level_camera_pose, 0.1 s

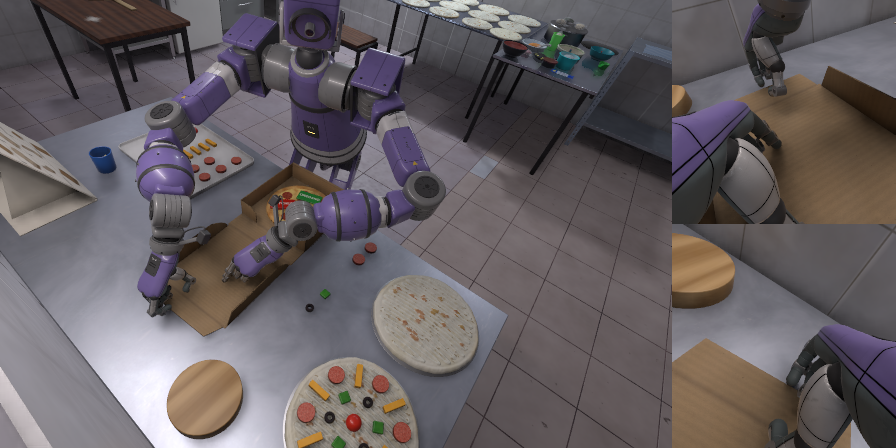R -272 743 417, 22 98 3, -51 14 -85, 25, tips 16 16 107, 17 69 107, 6 43 75, -10 41 66. L -143 744 525, -27 93 27, 70 0 72, 63, tips 15 6 123, 15 -99 125, 6 -43 74, -10 -40 66. Base. Camera 759, 9 72 68, 99 -12 0
R432686354522598503449514415025t500500500i500500500m500500500r500500500 L464686381473593527570500572063t500500500i500500500m500500500r500500500 B500500500

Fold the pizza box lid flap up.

R432689353522598502449514415028i499507501 L465691382475593528569496572059t498500500i498508501
